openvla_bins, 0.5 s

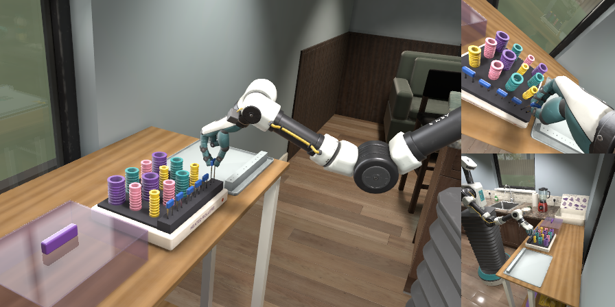R -46 19 1118, -9 91 41, -88 -26 39, 3, tips 15 36 124, 24 54 126, 6 55 125, -10 43 56, -22 42 51. Base. Camera 601, 7 -91 -40

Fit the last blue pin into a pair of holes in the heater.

128 132 130 129 129 129 0 128 128 128 128 128 128 128 128 128 128 128 128 128 128 128 128 128 128
